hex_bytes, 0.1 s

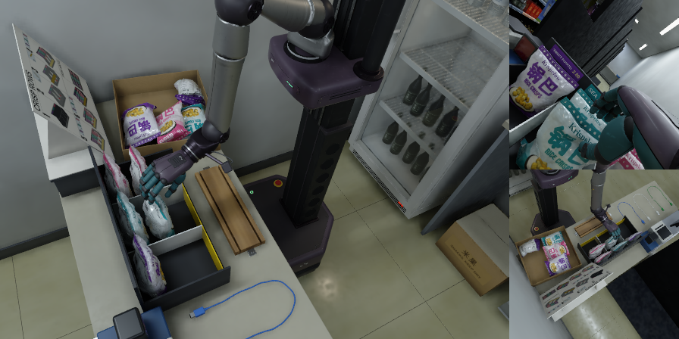R -188 886 611, -42 87 -25, -61 -47 -64, 48, tips 15 14 124, 21 77 126, 4 77 125, -13 78 121, -28 80 109. Base. Camera 1896, 6 77 63, 100 -8 0

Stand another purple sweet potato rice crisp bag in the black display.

80980375280080080077A7FF7F180180080F80080081E800800810800800800800800800800
